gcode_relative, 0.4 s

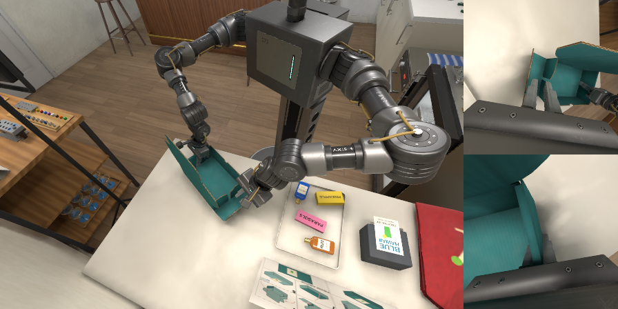R 551 -80 19, 29 -1 -96, -5 -100 0, 9. L 560 248 162, 29 -38 -88, -5 -92 38, 14. Base. Camera 754 509 852, -34 -49 -80, -75 65 -8

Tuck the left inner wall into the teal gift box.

T1 G91 G1 X0.0 Y0.0 Z0.0 A0.0 B0.0 C0.0 S7.6
T2 G91 G1 X0.5 Y55.3 Z-14.2 A-7.3 B2.5 C-1.3 S14.0
